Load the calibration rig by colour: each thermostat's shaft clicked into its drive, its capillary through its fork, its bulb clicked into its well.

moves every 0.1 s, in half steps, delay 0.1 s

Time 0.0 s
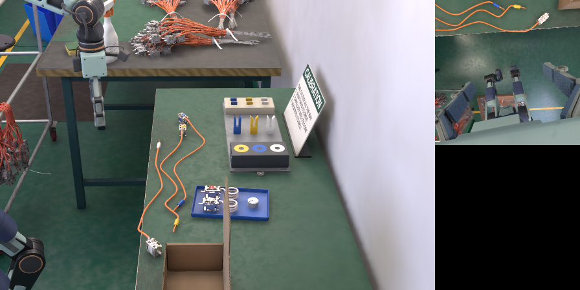C531 R417695608500600501524501403138e332602617

hold
B502501500
B506505500
B511510500
B516515500
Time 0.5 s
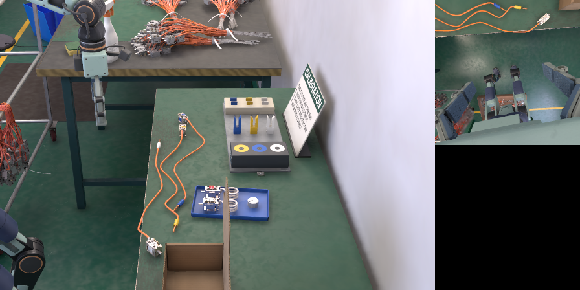C531 R418695610500600501524501403138e333602618

B522519500
B527523501
B531527501
B535530500
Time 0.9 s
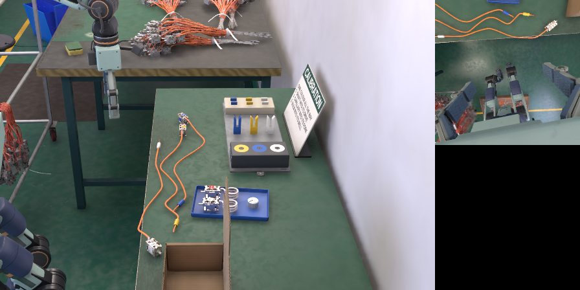C531 R427695623500600501524501403138e342602632

B538533500
B540535500
B542537501
B543537501
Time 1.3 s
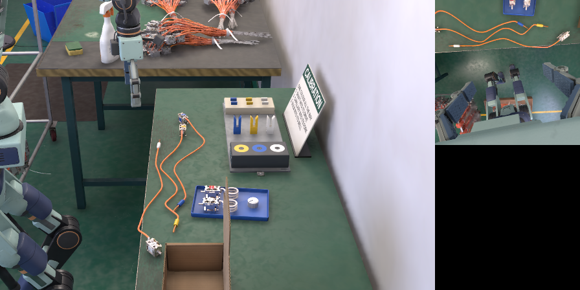C531 R438695639500600501524501403138e352602645

B543537501
B542536500
B541536500
B539534500
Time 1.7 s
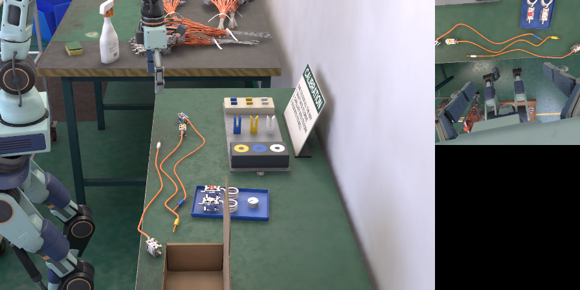C531 R454695662500600501524501403138e369602670

B537531501
B534529501
B529525500
B524521500
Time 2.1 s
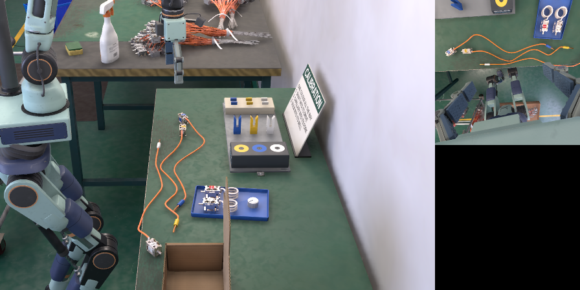C531 R465695677500600500524500403138e378602683

B519517500
B513512500
B508507500
hold
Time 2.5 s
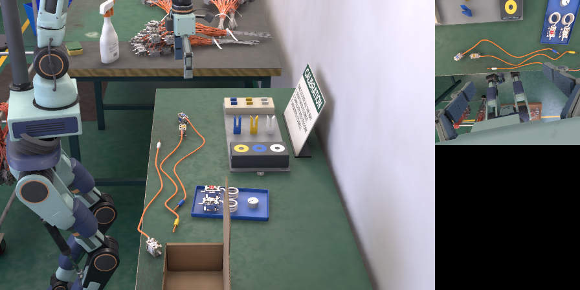C531 R470695685500600500524500403138e385602692

hold
hold
hold
hold
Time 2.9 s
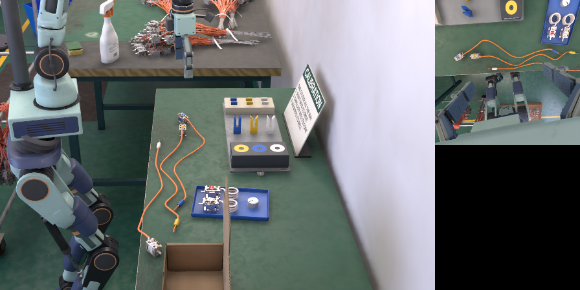C531 R470695685500600501524501403138e386602693

R496496486500490500460
R492490473500480500460
R487484457500472500460
R487482447500466500460
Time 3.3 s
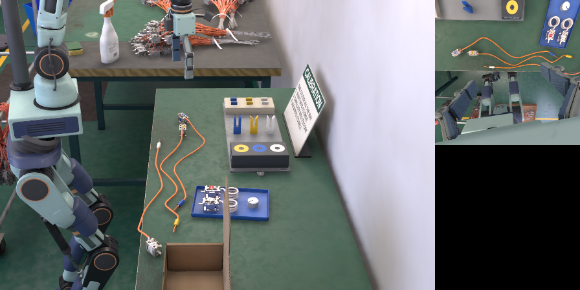C531 R469693681500600501534501406126e385602692

R485484441499464503460
R485490441499462503460
R485494437498462501460
R483498433496462502472
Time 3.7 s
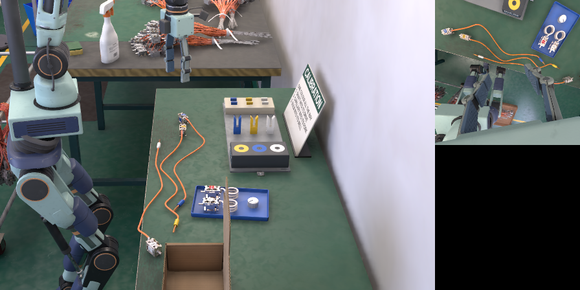C531 R466690668499600500559501419069e384602690

R480504432495462504500
R481512429495462504500
R482518425494462505500
R479524424491462504500
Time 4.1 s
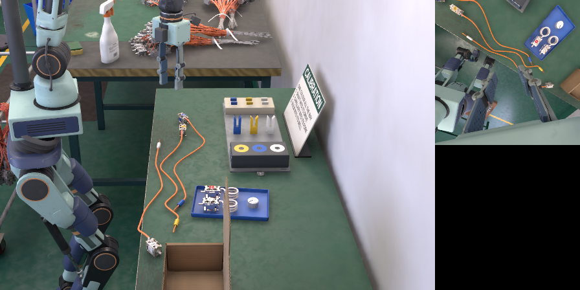C531 R462692651497600496581500442048e385602688

R480530426491462504500
R479532424489464505500
R481538423487464506500
R481540423486464504500
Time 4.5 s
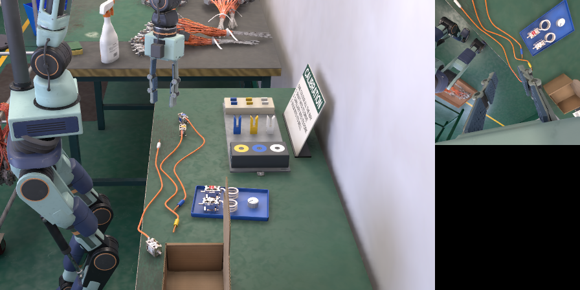C531 R457700634496599488594500466048e389603686

R482544425486464502500
R482546425483464501500
R483550429481466502500
R481552429480466500500
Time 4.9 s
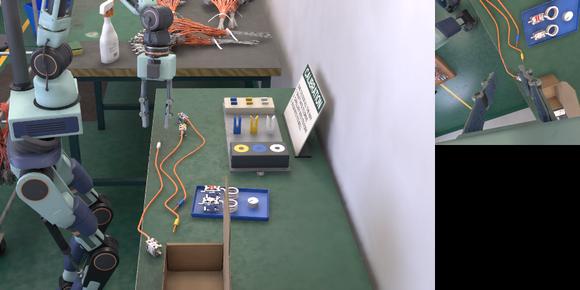C531 R453710618499597476600499492048e391604684

R482554431479466498500
R484554435479468498500
R487558438479468496500
R488560440478468495500
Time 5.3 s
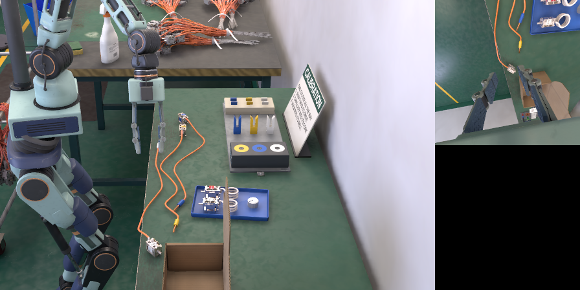C531 R450722604508592463599499517048e395605680

R487560442477468493500
R488562444477468493500
R490564448478468490500
R491564451478470490500
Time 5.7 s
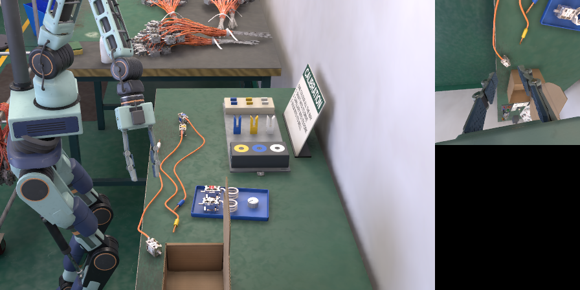C531 R447735591523585452591499540048e401609674

R491564456479470487500
R492568458479470487500e559552436
R494574457482474488500
R502576460485478491500
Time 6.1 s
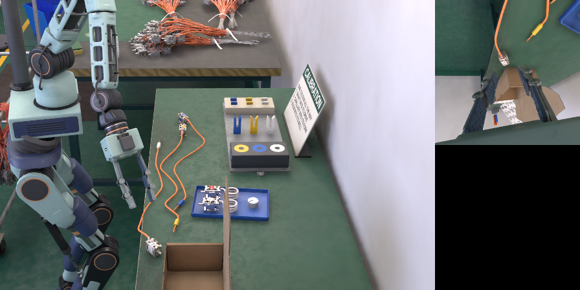C531 R445748583538575446582499557048e411616665

R507566471490486493500
R509550481
R507526492
R504508498
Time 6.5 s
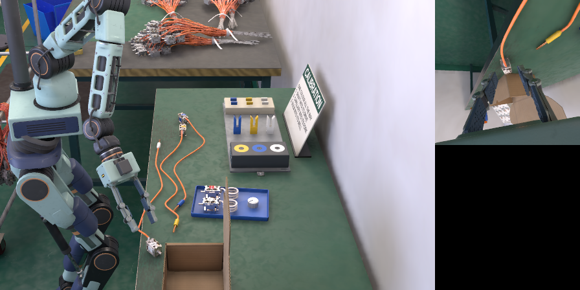C531 R447761577546571446577500564048e423632652

R500500500
hold
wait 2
R504514489
R510528478499498503500
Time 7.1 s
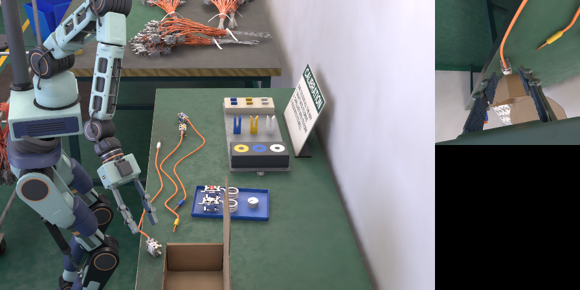C531 R447761577546571446577500564048e423633651

R517536470
R519534474
R517530479
R513522485
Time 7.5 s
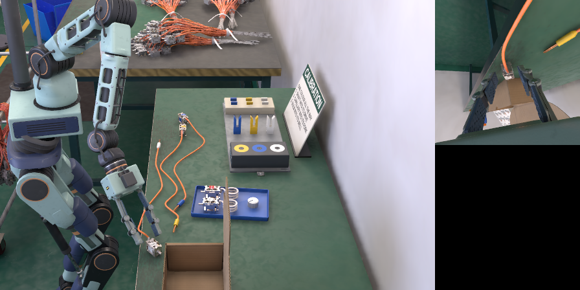C531 R450768571545571446576501565048e428641647

R507510492
hold
hold
R498500501500500500460
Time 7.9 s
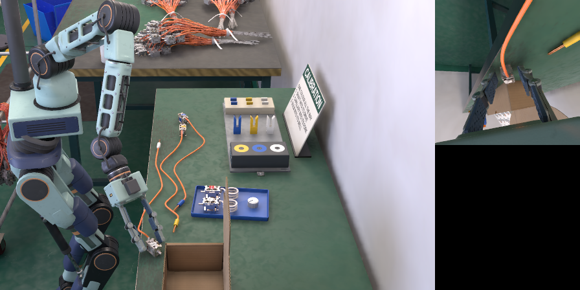C531 R452770569545571446576501565048e428642646

R500500500500500500460
R500500500500500500460
R500500500500500500460
hold
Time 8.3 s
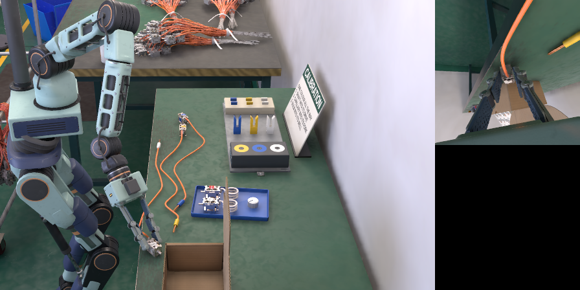C531 R452770569545571446576501565023e428642646

hold
hold
hold
hold
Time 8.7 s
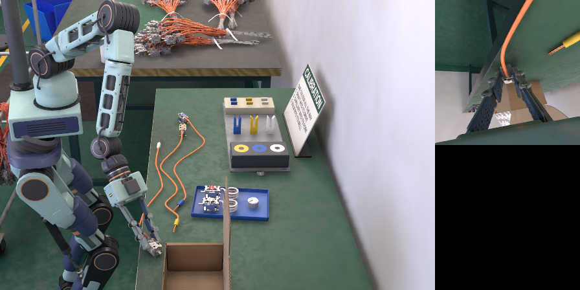C531 R452770569545571446576501565022e428642646

hold
R502474505503504501500e483470512
R504444509504506505500e468440525
R508412514507508506500
R510398517510508507500
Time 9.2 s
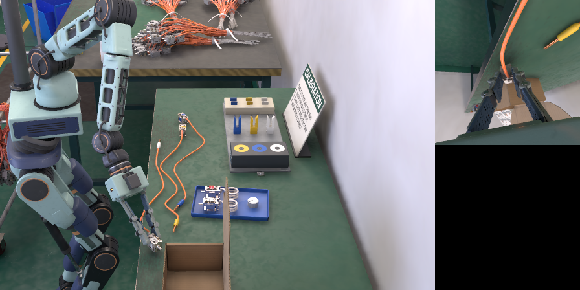C531 R452765570543572446578501563022e425636649

R511390519510510507500
R508388518510510507500
R510388517510510507500
R512386517510508508500
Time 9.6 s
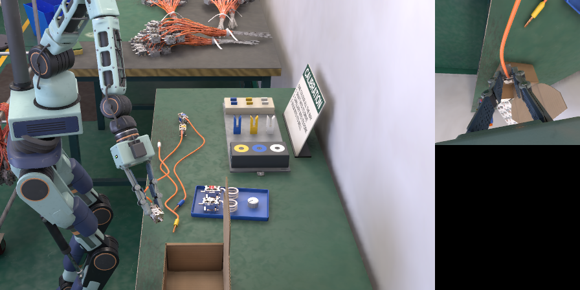C531 R454743575536578449582500557022e409617659

R513384518510506508500e392458504
R513386520511506506500e425472518
R520390526514504507500
R522392525515502509500
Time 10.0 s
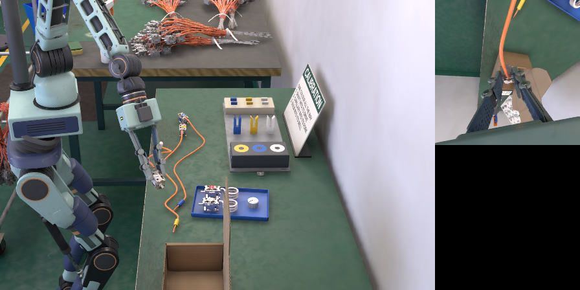C531 R457715580527584454585501552022e385607664

R523392527515500509500
R524394529514498507500
R526392530515498509500
R528394529515498509500
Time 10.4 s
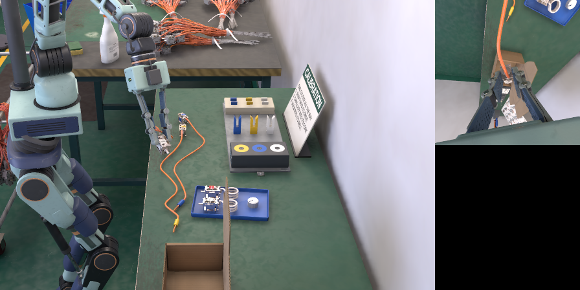C531 R462692586521590463585502553022e383605667

R530396533515498509500
R530400537517502508500
R531404545517510508500
R530412552514520507500
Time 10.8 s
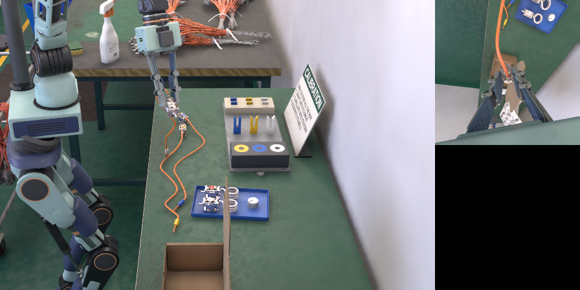C531 R468669593515595473585501552022e388607664

R527432556511530504500
R522458554507536501500
R518482549504538500500
R512496545503538501500
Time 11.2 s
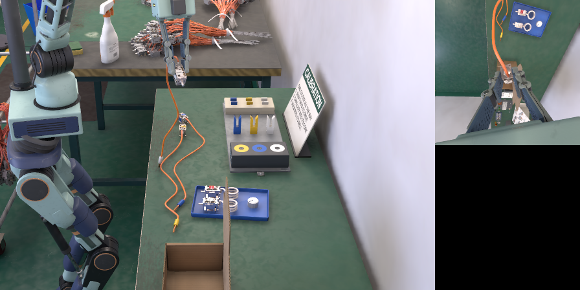C531 R473656605507597477595501532022e395609665

R509500544500540500500
R509502544500540500500
R508502542500538500500
R510502542500538500500
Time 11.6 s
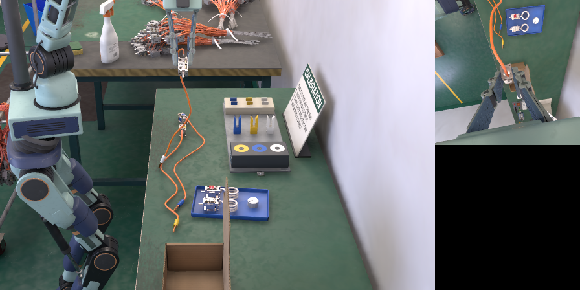C531 R475656615500597477600501503022e398609668

R509504544500540500500
R508504547500540500500
R507502550500538500500
R505502555500538500500
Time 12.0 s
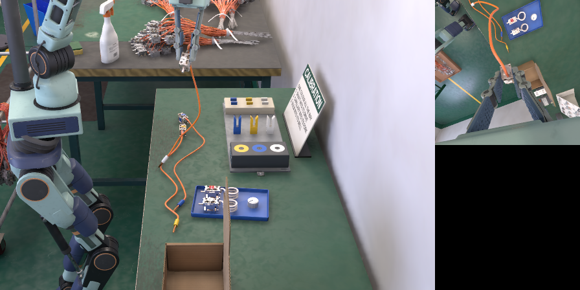C531 R476657625493597478596501474022e402610671

R504504564500540500500
R503506571500540500500
R502506582502538499500
R500506592501538497500
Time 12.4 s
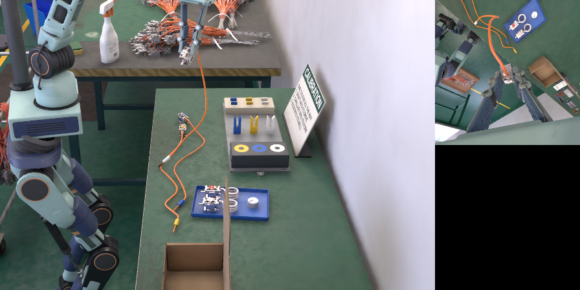C531 R477658639486597480585501447022e404610675

R498506602501538497500
R496508609502536499500
R499514610502534499500
R503518610503530497500
